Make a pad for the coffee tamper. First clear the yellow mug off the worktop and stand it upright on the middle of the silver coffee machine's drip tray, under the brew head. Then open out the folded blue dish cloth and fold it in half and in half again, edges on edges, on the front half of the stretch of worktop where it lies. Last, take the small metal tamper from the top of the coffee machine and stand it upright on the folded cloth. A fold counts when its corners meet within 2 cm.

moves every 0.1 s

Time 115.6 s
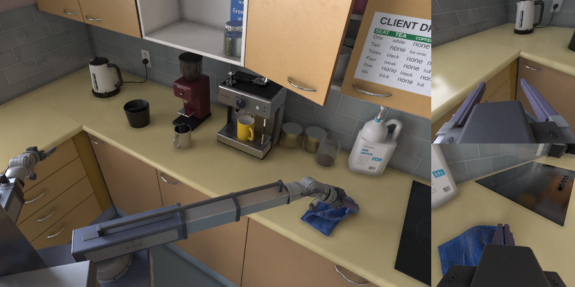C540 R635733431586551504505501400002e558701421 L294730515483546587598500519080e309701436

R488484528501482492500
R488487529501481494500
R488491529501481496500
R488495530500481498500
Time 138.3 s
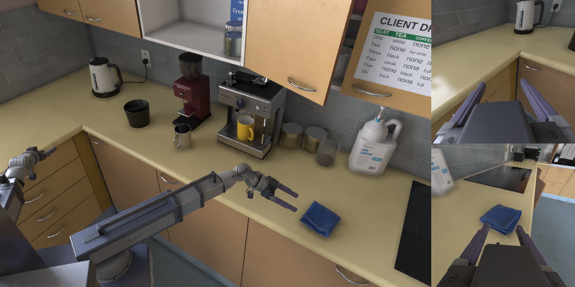C540 R575729432586545476473500404060e500701433 L294730515483546587598500519080e309701436

hold
hold
R499498500 L499499500
R499495500e500496501 L499496500e500496500
R499491500e501491501 L499491500e500491500
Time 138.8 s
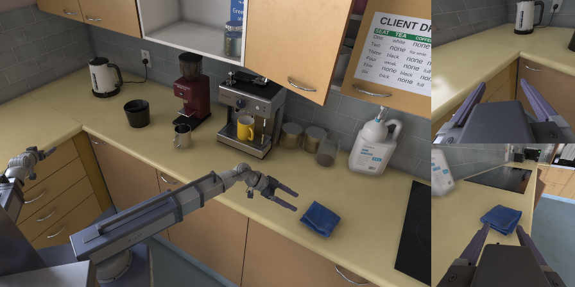C540 R575728432586544476473500404060e500701433 L294729515483546587598500519080e309701436

R500485500e501486500 L499485500e500486500
R500481500e501481500 L499481500e500481500
R499476500e500478500 L500477500e500478500
R499472500e499476500 L500473500e500476499
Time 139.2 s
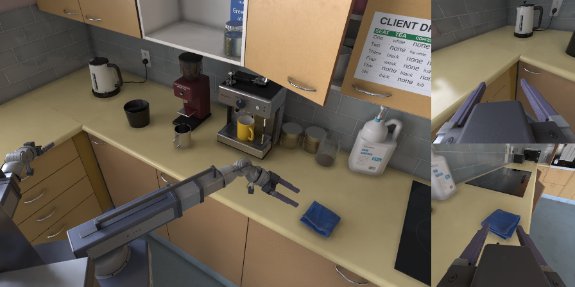C540 R575721432586545475473500404060e500694433 L294722515483546587598500519080e309694435

R499468500e498475501 L500469500e501475498
R499468500e499475501 L499468500e500475498
R499469500e499475500 L499470500e500475499
R499472500e500476500 L499472500e500476500
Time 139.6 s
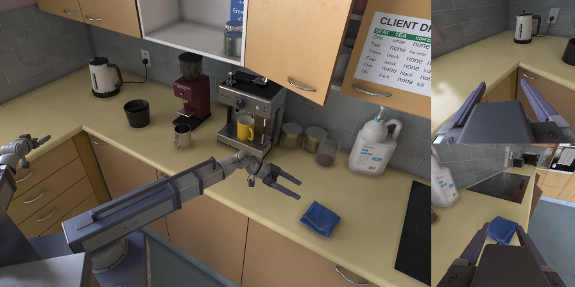C540 R575710432587543475473500404060e500684433 L294710515483544588598500519080e309684435

R500471500e500476500 L499472500e500476500
R500472500e500476500 L499472500e500476500
R499471500e500476500 L499472500e500476500
R499472500e500475500 L499472500e500475500
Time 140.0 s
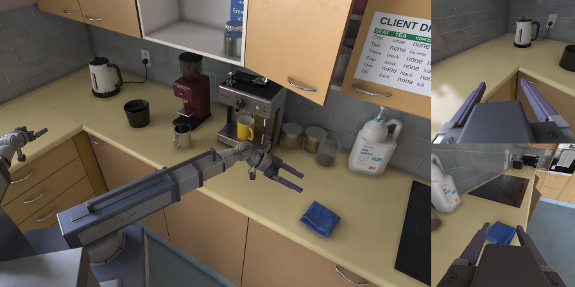C540 R575700432587543475473500404060e500674434 L294700515483544588598500519080e309674435

R499471500e500475500 L499472500e500475500
R499472500e500476500 L499472500e500476500
R499471500e500476500 L499472500e500476500
R499472500e500476500 L499473500e500476500
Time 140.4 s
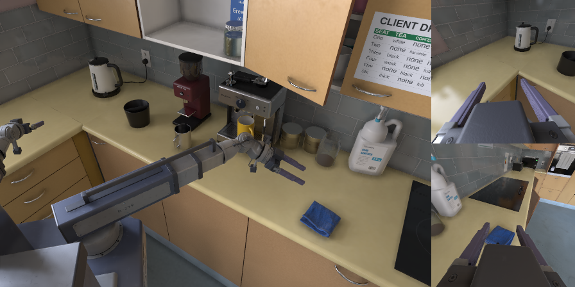C540 R575691432587543475473500404060e500664434 L294692515483544588598500519080e309664435

R499471500e500475500 L500473500e500475500
R499472500e500475500 L500473500e500475500
R499471500e500475500 L499471500e500475500
R500472500e500476500 L499472500e500476500
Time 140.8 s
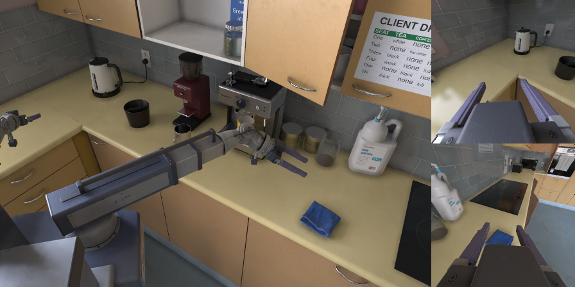C540 R575681432587543475473500404060e500654434 L294682515483544588598500519080e309654435

R499472500e500476500 L499472500e500476500
R499472500e500476500 L499473500e500476500
R499471500e500475500 L499472500e500475500
R499472500e500476500 L499473500e500476500
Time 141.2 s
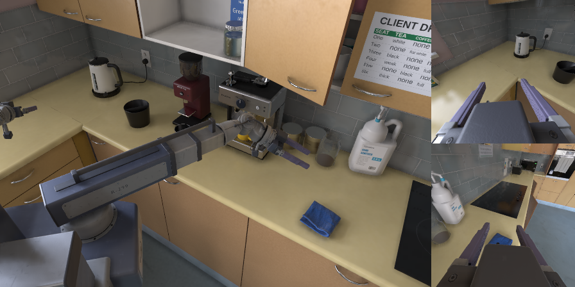C540 R575671432587543475473500404060e500644434 L294672515483544588598500519080e309644435

R499472500e500475500 L499473500e500475500
R499473500e500475500 L499473500e500475500
R499475500e501475500 L499476500e500475501
R499479500e502477500 L499480500e500477502
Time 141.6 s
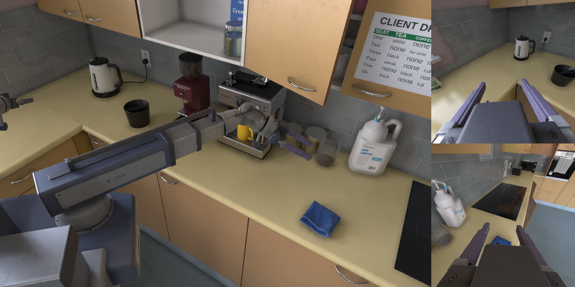C540 R575661432586544475472500404060e500634433 L294661514483545587598500519080e309634435

R500484500e502483500 L499485501e500483502
R500490500e501490500 L499490501e500490501
hold
hold
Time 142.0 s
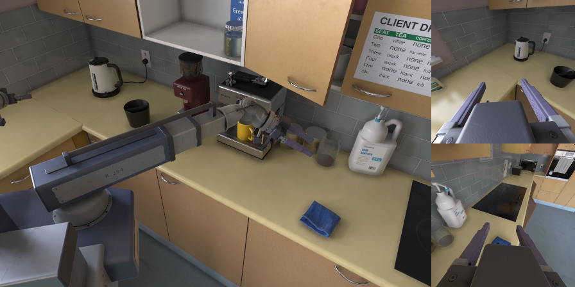C540 R576657432586545476472500404060e500629433 L294658515483546587598500519080e309629436

hold
hold
R491498509500496500500
R482497520500492499500
R471496534500486499500
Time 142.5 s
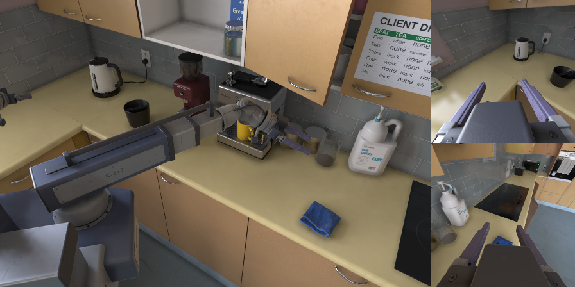C540 R573657435587544480477500403060e497629434 L294658515483546587598500519080e309629436

R464496544501482499500 L499500500
R460496549501479499500
R458496550501479498500
R458495549501479498500
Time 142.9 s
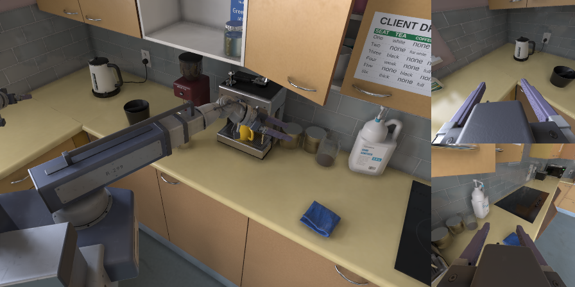C540 R558656453590543503503501400060e482629435 L294658515483546587598500519080e309629436

R458496549500479499500
R458496549500478499500
R457496550500478499500
R457495549501479499500
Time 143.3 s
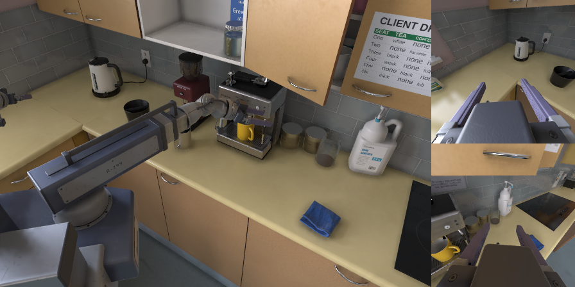C540 R542655472587541528531501405060e470629436 L294658515483546587598500519080e309629436

R457495549501479499500
R457496549501479499500
R457496549500478499500
R457496549500479498500
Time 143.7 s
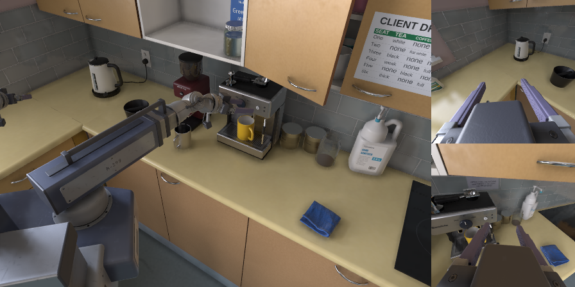C540 R525654491576539552556501417060e461629439 L294658515483546587598500519080e309629436

R460496549500480499500
R465497549501483499500
R472497550501485500500
R479498550500488500500
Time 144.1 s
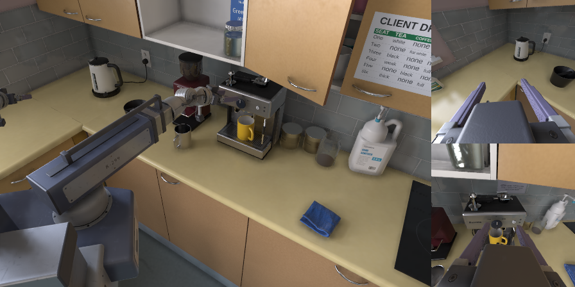C540 R511653510563537568574500432060e458629447 L293658515483546587598500519080e309629436

R485499551500491500500
R488499551500493500500
R489499549500493500500
R491499541500494500500
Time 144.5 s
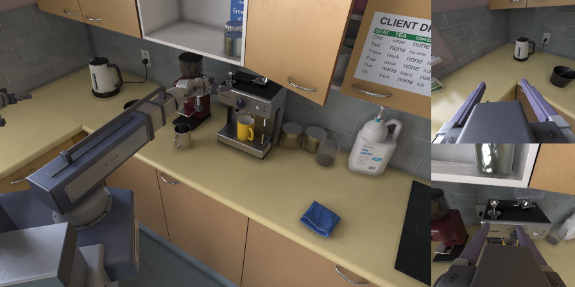C540 R506653530555537575581500441060e459629461 L294658515483546587598500519080e309629436

R493499531500496500500
R496499516500498500500
hold
R499498500
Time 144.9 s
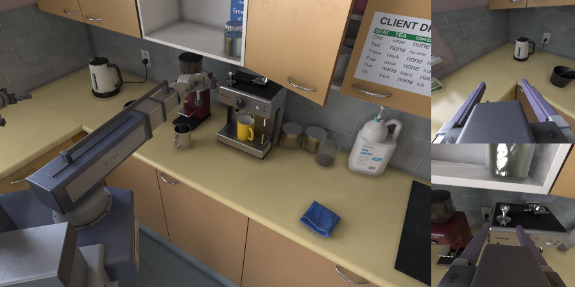C540 R504653538552537577583500444060e459629468 L294658515483546587598500519080e309629436

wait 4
R500499499
hold
hold
hold
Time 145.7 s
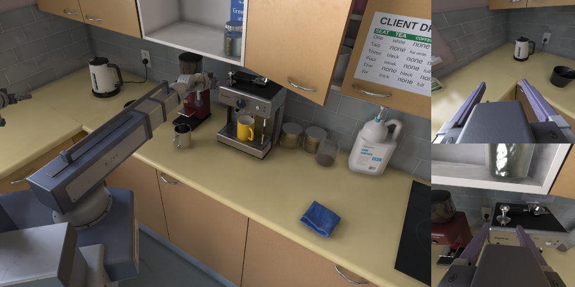C540 R504653538552537577583500444060e460629468 L294658515483546587598500519080e309629436

R504499505
R508499511
R514500519
R517500523
